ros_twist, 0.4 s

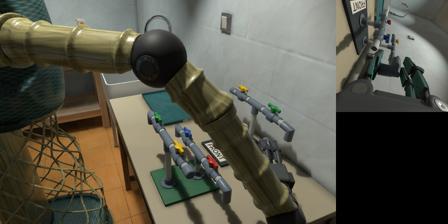R 862 -423 166, 32 94 9, 0 -10 99, 53. Base. Camera 450 -968 653, 15 86 -48, 98 -18 -2

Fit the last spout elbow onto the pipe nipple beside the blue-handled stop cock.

twist: {linear: {x: -0.005, y: 0.020, z: -0.150}, angular: {x: -0.12, y: 0.00, z: 0.02}}
gripper: {position: 0.043}
cmd_vel: {linear: {x: 0.000, y: 0.000}, angular: {z: 0.000}}
